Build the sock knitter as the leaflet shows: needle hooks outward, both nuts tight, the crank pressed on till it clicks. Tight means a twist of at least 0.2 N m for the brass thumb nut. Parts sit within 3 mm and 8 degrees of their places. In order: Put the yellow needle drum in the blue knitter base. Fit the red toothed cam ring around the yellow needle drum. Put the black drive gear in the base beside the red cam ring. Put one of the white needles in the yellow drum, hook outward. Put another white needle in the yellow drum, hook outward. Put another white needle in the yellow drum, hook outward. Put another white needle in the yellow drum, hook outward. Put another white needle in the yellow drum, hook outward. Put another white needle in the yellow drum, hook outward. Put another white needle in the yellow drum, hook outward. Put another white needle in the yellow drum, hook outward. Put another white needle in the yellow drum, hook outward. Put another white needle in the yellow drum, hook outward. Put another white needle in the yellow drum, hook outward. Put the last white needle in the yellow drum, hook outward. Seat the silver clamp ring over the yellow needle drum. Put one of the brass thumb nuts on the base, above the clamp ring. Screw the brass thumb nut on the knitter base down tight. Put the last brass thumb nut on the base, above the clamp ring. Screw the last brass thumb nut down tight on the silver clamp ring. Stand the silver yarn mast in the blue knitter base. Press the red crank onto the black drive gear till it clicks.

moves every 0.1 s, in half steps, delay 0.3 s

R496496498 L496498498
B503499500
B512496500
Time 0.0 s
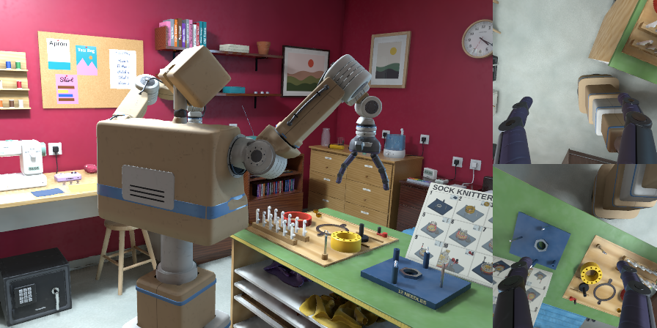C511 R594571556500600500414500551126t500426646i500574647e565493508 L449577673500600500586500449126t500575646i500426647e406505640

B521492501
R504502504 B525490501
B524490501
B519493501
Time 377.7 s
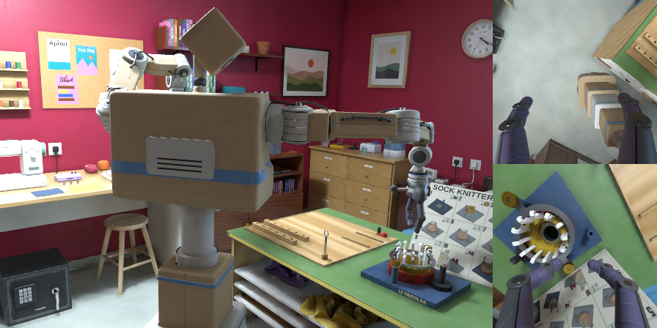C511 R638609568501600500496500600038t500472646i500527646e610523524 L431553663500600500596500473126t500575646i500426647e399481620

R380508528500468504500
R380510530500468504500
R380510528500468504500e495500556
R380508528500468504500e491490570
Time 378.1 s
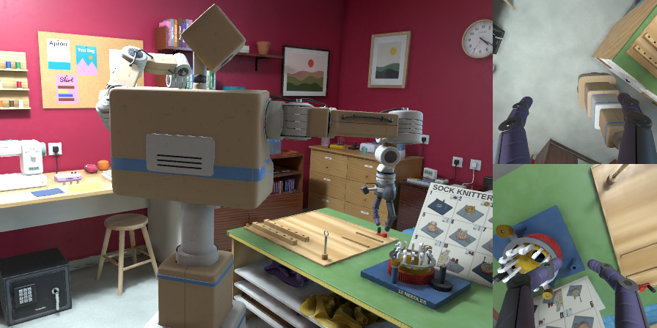C511 R616611573502600500475501597038t500472646i500527646e610524524 L431554663500600500596500473126t500575646i500426647e398481620

R395506525500472502500e486488571
R407506521500476502500e482492571
R429504514500482502500e483494557
R451500510500488502500e486492543
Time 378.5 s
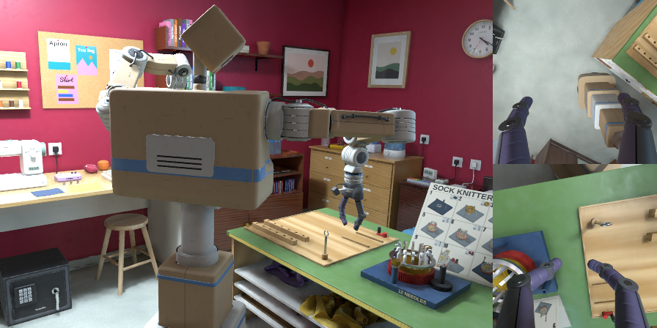C511 R588613581501600500451500587038t500472646i500527646e608524538 L431554663500600500596500473126t500575646i500426647e399481620

R476500503500494502500e493498520
hold
hold
hold
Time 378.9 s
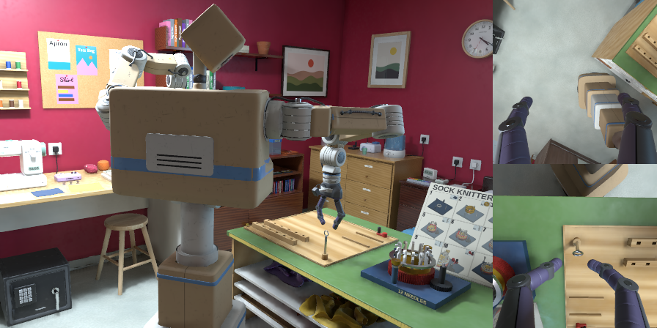C511 R575615584501600500441500581038t500472646i500527646e605522547 L431554663500600500596500473126t500575646i500426647e399481620

hold
hold
R500498498
R502498500
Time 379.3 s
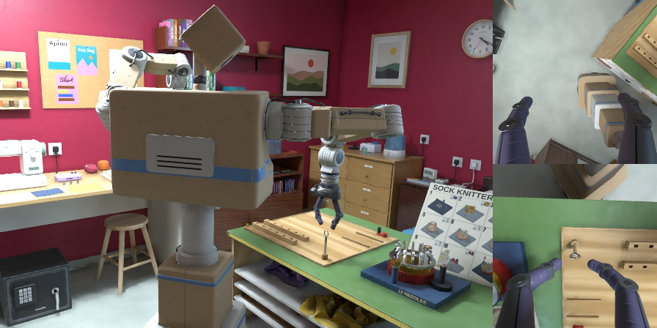C511 R575615584500600500440500580038t500472646i500527646e605522547 L431554663500600500596500473126t500575646i500426647e399481619

hold
R498498498
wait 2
R498522498500498500500t500505500i500495500
R496548500
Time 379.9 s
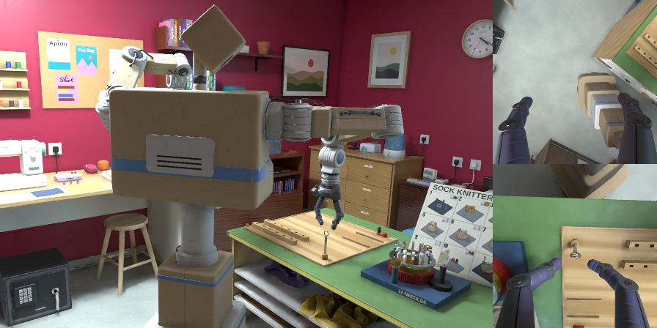C511 R575615584500600500440500580038t500472646i500527646e605523547 L431554663500600500596500473126t500575646i500426647e399481619

R496554500500498500500
R496546498t500505500i500495500
R496526496i500495500
Rt500505500
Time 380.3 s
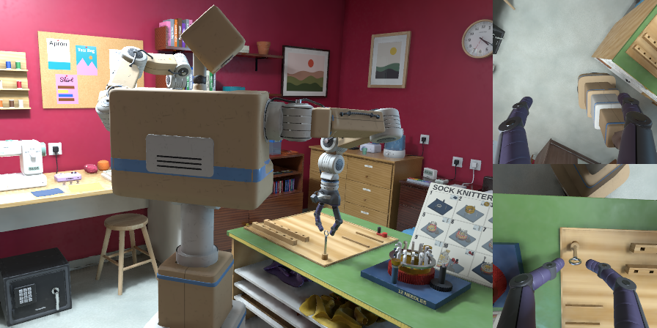C511 R575622585500600500440500580031t500476646i500524646e605526548 L431554663500600500596500473126t500575646i500426647e399481619

R498496498t500505500i500495500
Ri500495500
Rt500504500
Rt500504500i500495500
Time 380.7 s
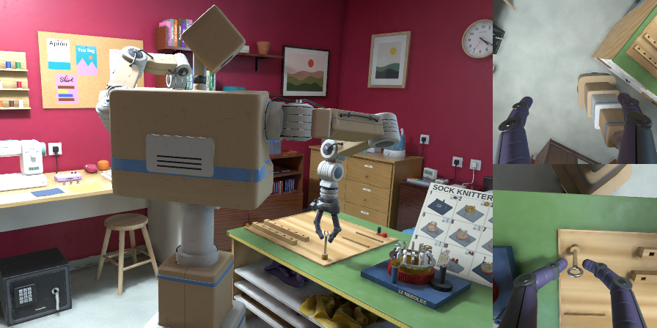C511 R575627584500600500439500579019t500482646i500518646e604529549 L431554663500600500596500473126t500575646i500426647e399481619

Rt500504500i500495500
Rt500505500i500495500
Rt500505500i500495500
Rt500501500i500499500
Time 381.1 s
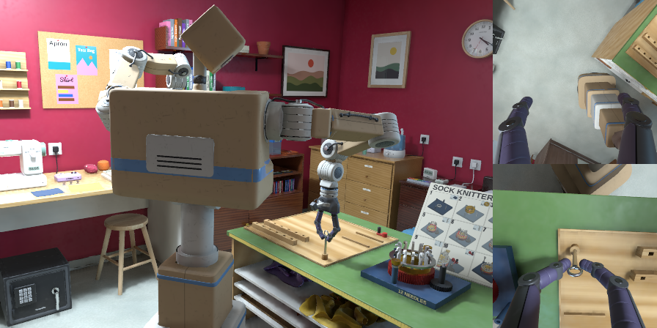C511 R575627584500600500439500580009t500487646i500513647e604529549 L431554663500600500596500473126t500575646i500426647e399481619

Rt500503498i500493497
Rt500507496i500487494
Rt500510495i500483492
R498492498i500485493
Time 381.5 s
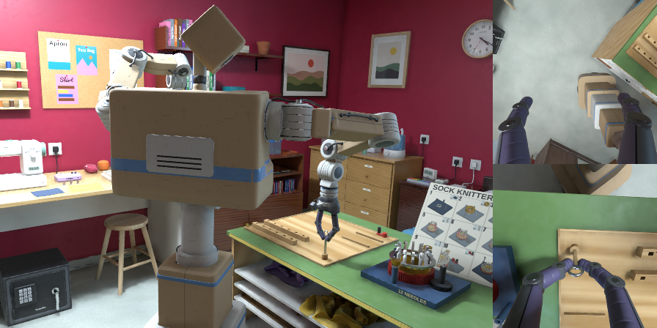C511 R575627584500600500439500580006t500489646i500511647e604529549 L431554663500600500596500473126t500575646i500426647e399481619

R498470498i500485493
R504448498
R536442494
R573448488
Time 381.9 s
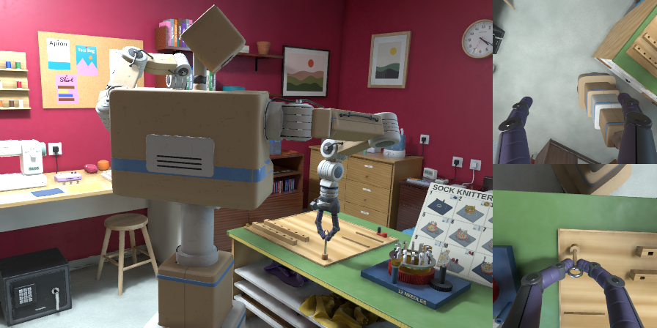C511 R575625584500600500439500580003t500490645i500510646e605528548 L431554663500600500596500473126t500575646i500426647e399481619

R599460485
R609472483498498500500e510480452
R611476484
R615474484
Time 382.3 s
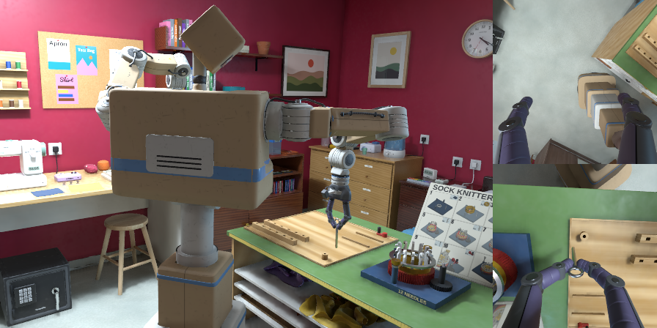C511 R586615583500600500439499580003t500490645i500510646e607524541 L431554663500600500596500473126t500575646i500426647e399481619

R615474482
R609476481
R603482483
R587490486500498496500
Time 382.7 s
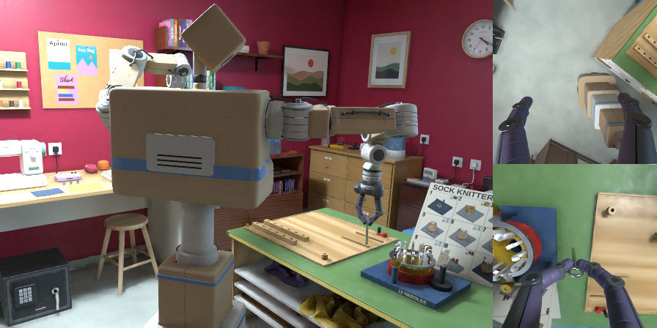C511 R615609579499600500439499579003t500490645i500510646e609520530 L431554663500600500596500473126t500575646i500426647e398481620

R557508491
R524524497
R508518498
hold
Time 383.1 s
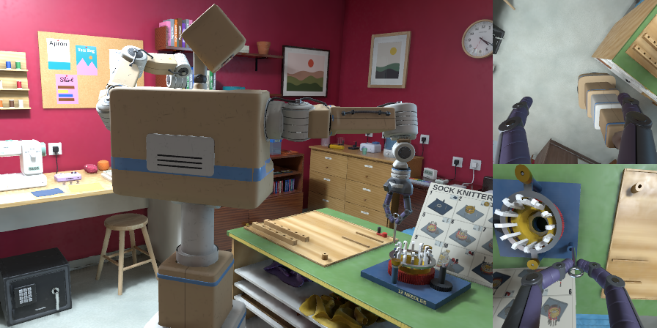C511 R633608576499600500438499579003t500490645i500510646e609520531 L431554663500600500596500473126t500575646i500426647e398481620

hold
hold
hold
hold
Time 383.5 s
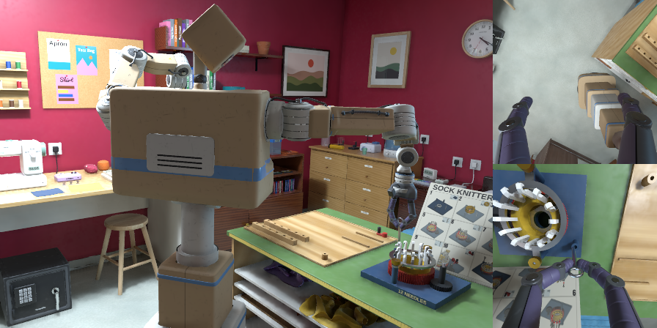C511 R635611576500600500438500578003t500490645i500510646e609522533 L431554663500600500596500473126t500575646i500426647e398481620

R496500498504500504500
R496504498510500506500
hold
hold
hold
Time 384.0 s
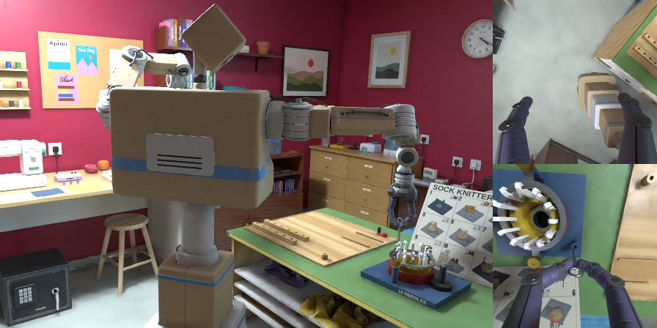C511 R635612576498600502438497578003t500490645i500510646e609522532 L431554663500600500596500473126t500575646i500426647e398481620

hold
hold
hold
R496496498
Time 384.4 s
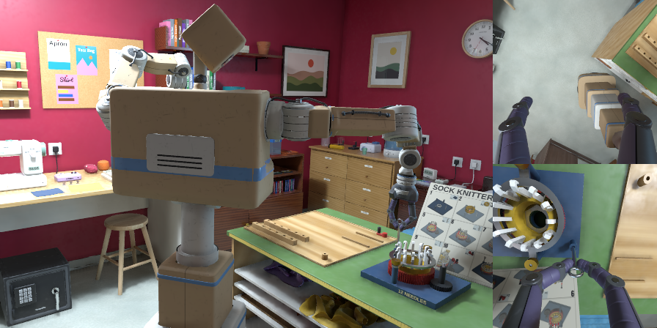C511 R635612576497600504438495578003t500490645i500510646e609522531 L431554663500600500596500473126t500575646i500426647e398481620

hold
hold
R496496498500500502500
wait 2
R496498496
hold
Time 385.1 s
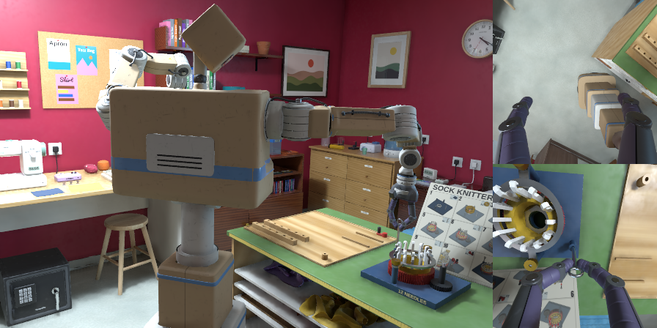C511 R635612576496600504438494578003t500490645i500510646e609522532 L431554663500600500596500473126t500575646i500426647e398481620

R496498498
hold
R496500498
hold
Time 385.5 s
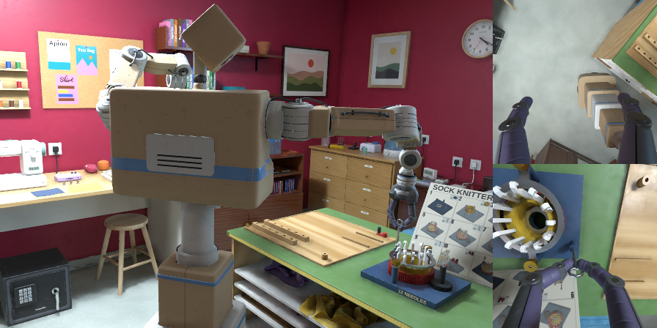C511 R634613576496600504438494578003t500490645i500510646e609522531 L431554663500600500596500473126t500575646i500426647e398481620

R498498498
R498498498
R496500498
R496500498
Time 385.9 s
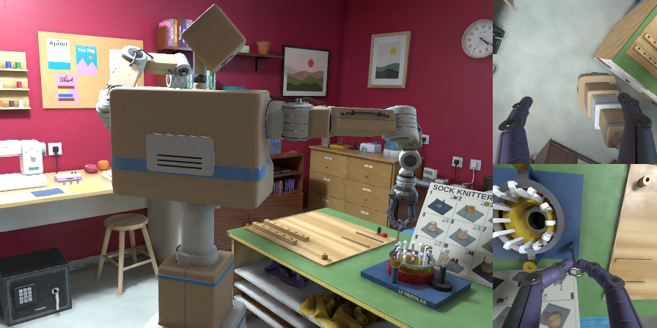C511 R634613576496600504438494578003t500490645i500510646e609523531 L431554663500600500596500473126t500575646i500426647e398481620

R498502500
R498504500
R496506498
R496506498
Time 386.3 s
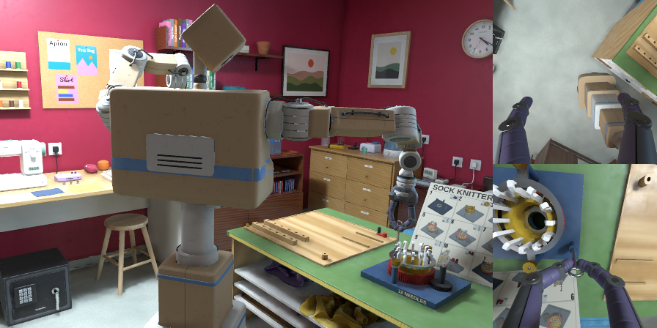C511 R634614576496600504438495578003t500490645i500510646e609523532 L431554663500600500596500473126t500575646i500426647e398481620

R496508498
R498508498
R498506498
R496506498
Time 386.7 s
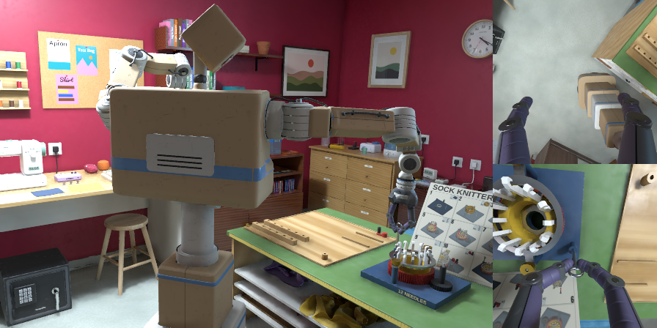C511 R634617576496600504438495578003t500490645i500510646e609524532 L431554663500600500596500473126t500575646i500426647e398481620

R496504498
hold
R496498500
hold
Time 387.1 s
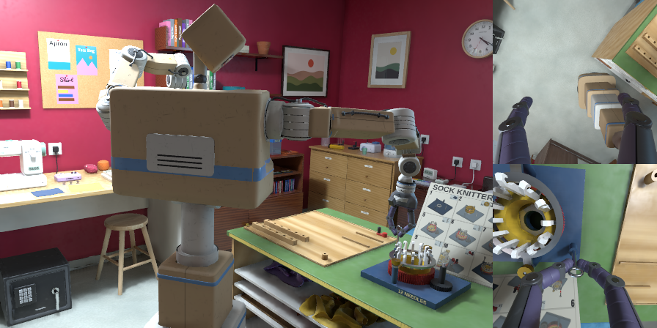C511 R634619576496600504438495578003t500490645i500510646e609525533 L431554663500600500596500473126t500575646i500426647e398481620

hold
hold
R498498498t500504499i500492497
Rt500499500i500499500
Rt500498500i500502500
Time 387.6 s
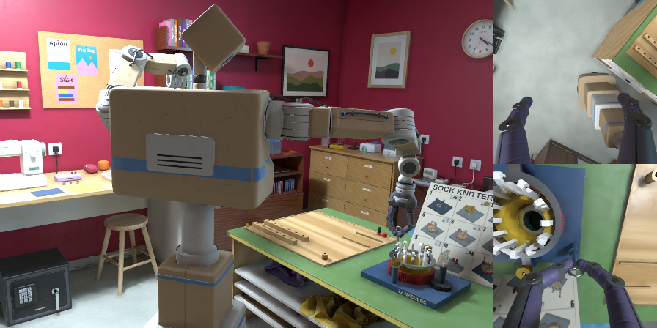C511 R634619576496600504438495578003t500490645i500510646e609525533 L431554663500600500596500473126t500575646i500426647e398481620

Rt500496500i500504500
Rt500490500i500511500
Rt500478500i500522500
Rt500482500i500519500
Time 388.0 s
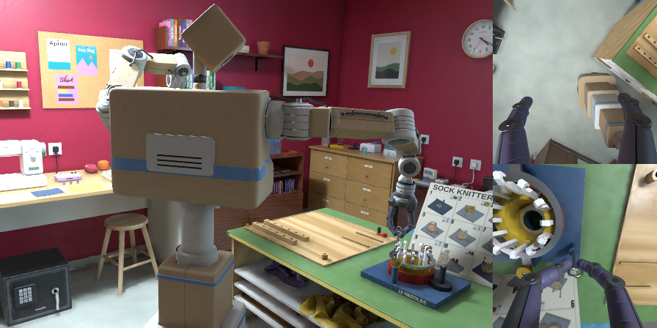C511 R635619576496600504438495578007t500488645i500511646e609525533 L431554663500600500596500473126t500575646i500426647e398481620

Rt500489500i500513500
Ri500505500
hold
hold
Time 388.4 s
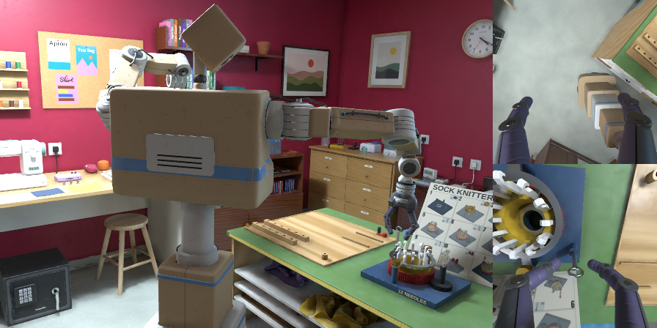C511 R634619576496600504438495578046t500468646i500531646e609525533 L431554663500600500596500473126t500575646i500426647e398481620

hold
R496480498
R496452498
R502434494500514500500
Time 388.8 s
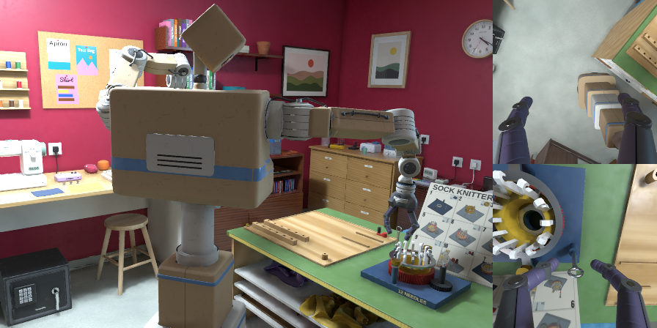C511 R635619576496600504438495578048t500468646i500532646e609525533 L431554663500600500596500473126t500575646i500426647e398481620

R513430487496540500500
R521444483494566500500e500476508
R529468479492586498500e497480518
R529484481492584498500
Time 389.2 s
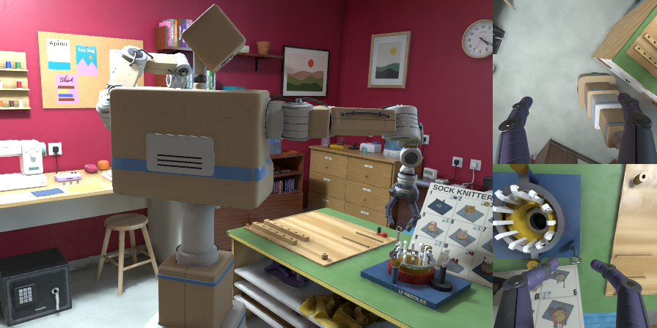C511 R636607575497600504449495586048t500468646i500532646e609521530 L431554663500600500596500473126t500575646i500426647e398481620

R521490485496564498500
R511494489498540498500
hold
hold
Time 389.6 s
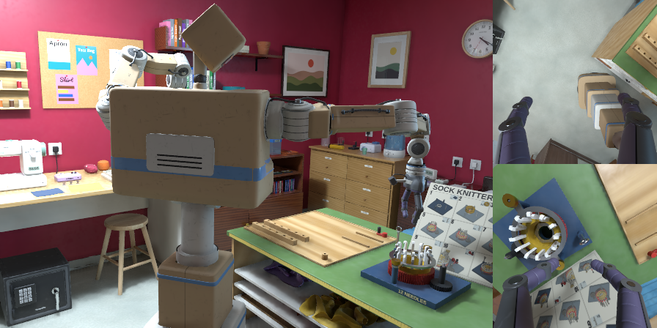C511 R642603571499600501505499600048t500468646i500532646e609519532 L431554663500600500596500473126t500575646i500426647e398481620

hold
B501502500
B504506500
B508512500
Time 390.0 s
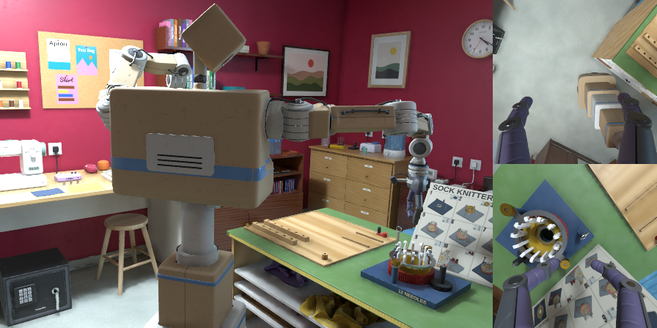C511 R643603571500600500512500599048t500468646i500532646e609519532 L431554663500600500596500473126t500575646i500426647e398481620

B513519500
B517526500
B522532500
B525537500
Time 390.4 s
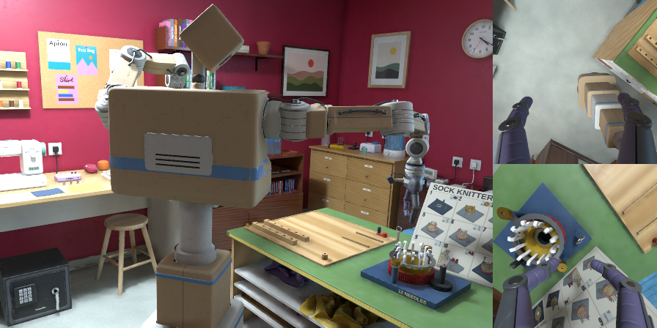C511 R639603575500600500512500599048t500468646i500532646e605519537 L427554667500600500596500473126t500575646i500426647e394481624

B528542500
B532547500
B534550500
B535553500
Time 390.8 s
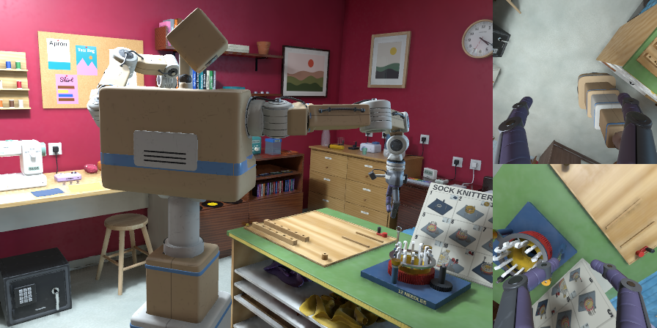C511 R627603590500600500512500599048t500468646i500532646e592519552 L415554682500600500596500473126t500575646i500426647e382481639

B538557500
B538557500
B539558500
B539558500
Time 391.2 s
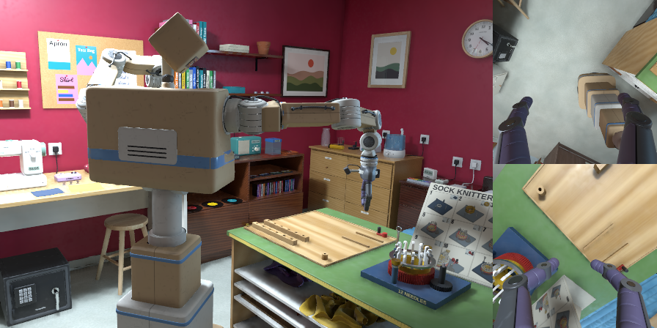C511 R608603611500600500512500599048t500468646i500532646e574519573 L396554704500600500596500473126t500575646i500426647e363481661

B538557500
B537555500
B536553500
B534551500
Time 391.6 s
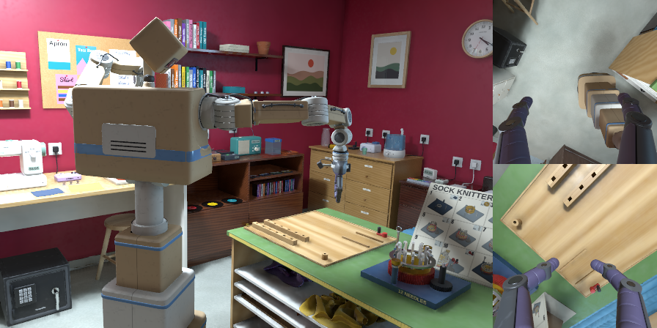C511 R590603632500600500512500599048t500468646i500532646e559519591 L379554724500600500596500473126t500575646i500426647e348481678

B530545500
B528542500
B524536500
B521531500
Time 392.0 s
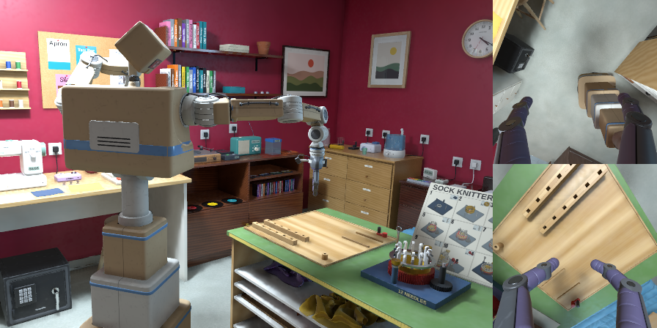C511 R571603655500600500512500599048t500468646i500532646e537519617 L359554748500600500596500473126t500575646i500426647e326481704

B518526500
B513519500
B508513500
hold
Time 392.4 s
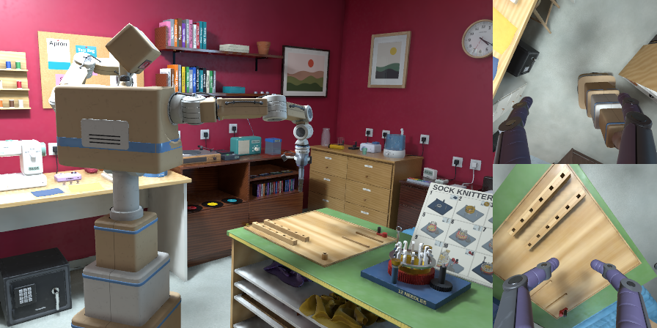C511 R560603668500600500512500599048t500468646i500532646e526519629 L348554761500600500596500473126t500575646i500426647e315481717

B502501499
B503499498
B505499497
B508499496
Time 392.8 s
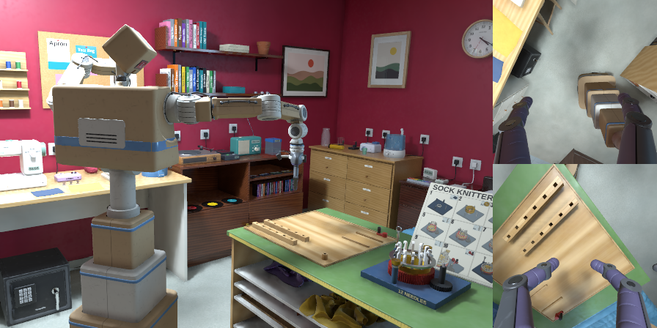C511 R557603671500600500512500599048t500468646i500532646e523519632 L345554763500600500596500473126t500575646i500426647e312481720

B510499494
B512499492
B515499491
B518498490
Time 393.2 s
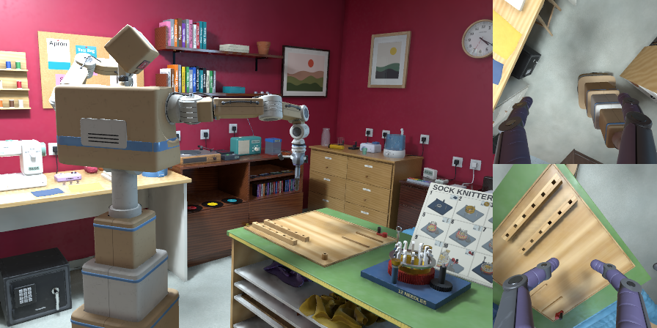C511 R559603672500600500513500599048t500468646i500532646e524519634 L348554767500600500596500472126t500575646i500426647e315481724

B520498489
B522498487
B524498486
B527498485
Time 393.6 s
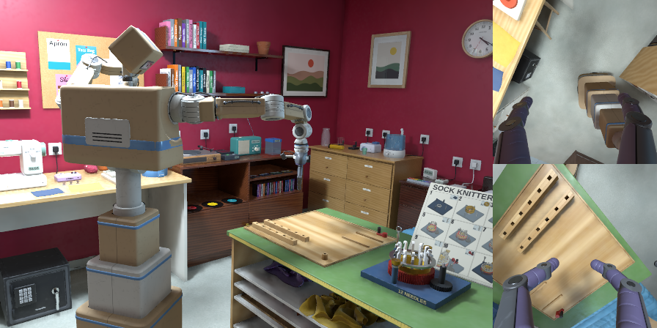C511 R563603674500600500516500599048t500468646i500532646e527519637 L355554775500600500595500469126t500575646i500426647e321481734

B529497484
B530497483
B532497482
B534497481
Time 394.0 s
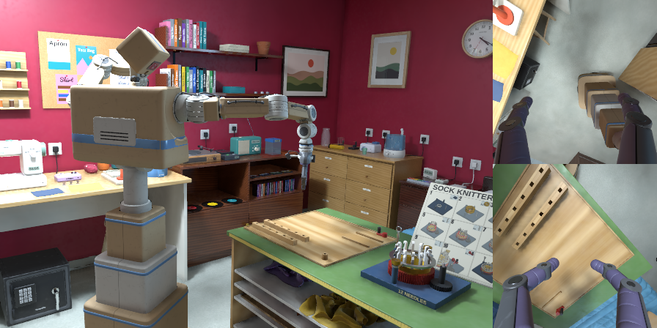C511 R568603676500600500521500598048t500468646i500532646e531519641 L366554787500600500593500464126t500575646i500426647e329481747

B536496480
B538496479
B538496478
B539496477
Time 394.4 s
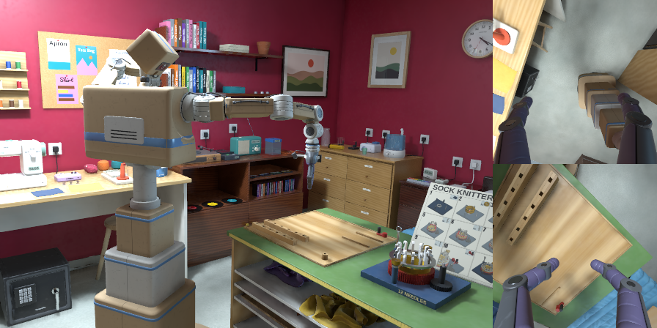C511 R576603679500600500526500596048t500468646i500532646e537519646 L380554802500600500591500459126t500575646i500426647e342481764

B541496477
B543496476
B545496475
B544495475
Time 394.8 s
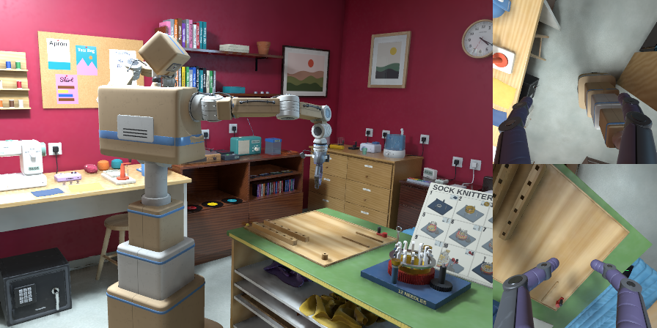C511 R585603682500600500533500594048t500468646i500532646e544519651 L398554817500600500588500453126t500575646i500426647e357481782

B545495474
B546495473
B546495474
B546495474
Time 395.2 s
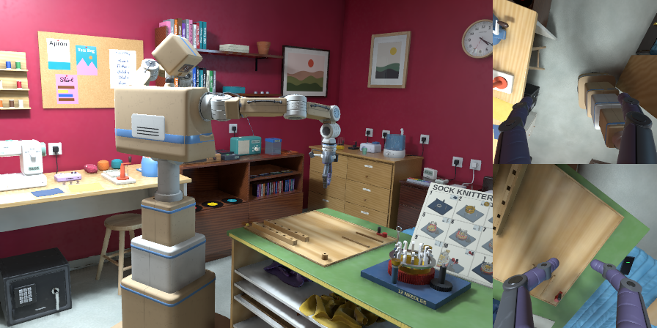C511 R596603684500600500540500592048t500468646i500532646e552519657 L420554834500600500584500446126t500575646i500426647e376481802

B547495473
B547496474
B546496474
B547495473
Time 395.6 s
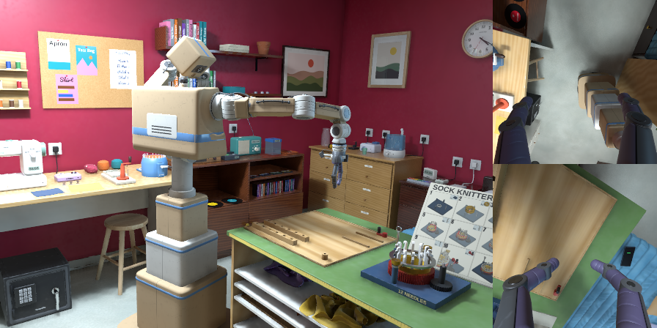C511 R606603685500600500547500588048t500468646i500532646e559519661 L441554847500600500580500440126t500575646i500426647e392481817

B547495473
B547495473
B545495475
B544495475
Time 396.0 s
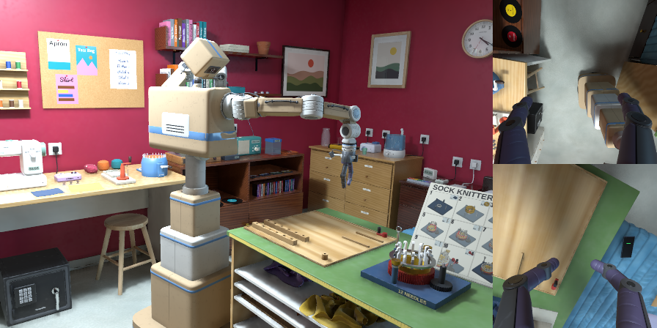C511 R618603686500600501555500584048t500468646i500532646e571519666 L469554863500600500574500433126t500575646i500426647e421481838

B544496475
B543496475
B542496476
B540496477
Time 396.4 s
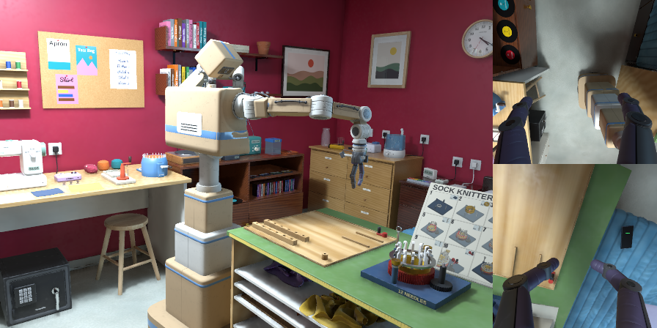C511 R629603686500600501561500579048t500468646i500532646e580519670 L494554873500600500569500428126t500575646i500426647e444481853

B539496478
B537496479
B536496480
B535497481
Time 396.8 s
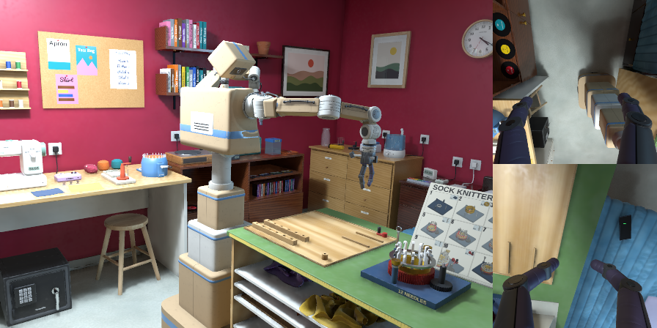C511 R639603685500600500566500575048t500468646i500532646e589519672 L518554881500600500564500423126t500575646i500426647e466481865

B532497481
B531497482
B529497484
B526497485
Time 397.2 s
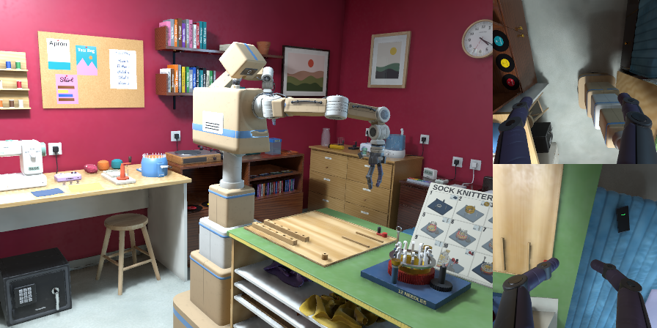C511 R646603684500600501570500571048t500468646i500532646e595519674 L536554887500600500559500420126t500575646i500426647e481481872

B524498486
B523498487
B521498488
B518498490
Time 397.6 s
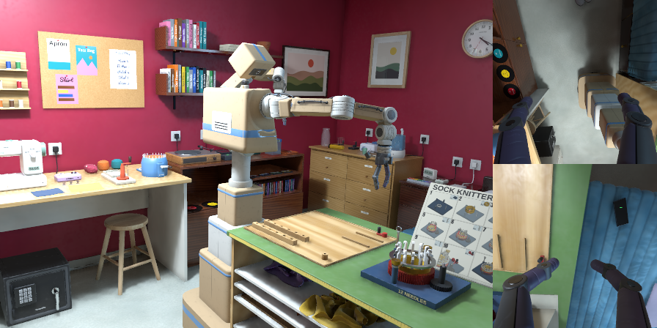C511 R653603682500600501574500567048t500468646i500532646e602519675 L554554890500600500555500416126t500575646i500426647e501481880

B515499492
B514499492
B511499493
B508499495
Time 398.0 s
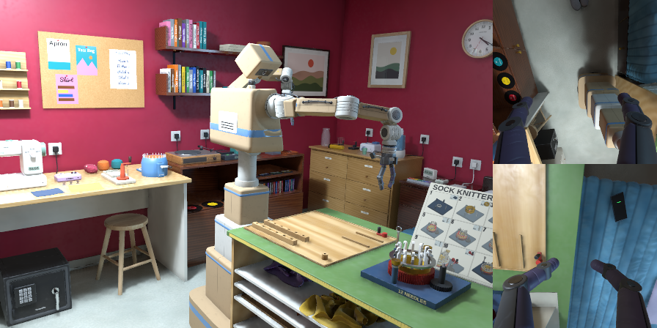C511 R658603681500600500576500565048t500468646i500532646e607519675 L565554892500600500552500415126t500575646i500426647e512481883

B506500497
hold
B501500499
hold
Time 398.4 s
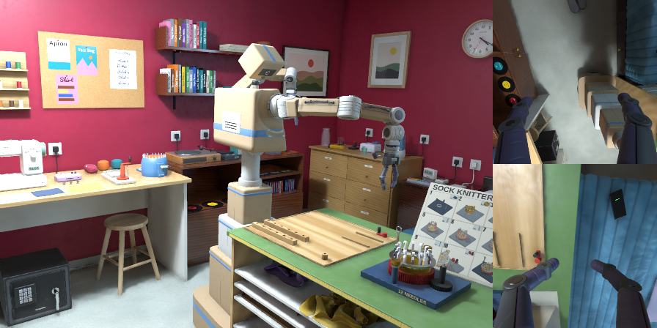C511 R660603680500600501577500564048t500468646i500532646e608519675 L571554893500600500551500414126t500575646i500426647e517481885

hold
hold
hold
hold
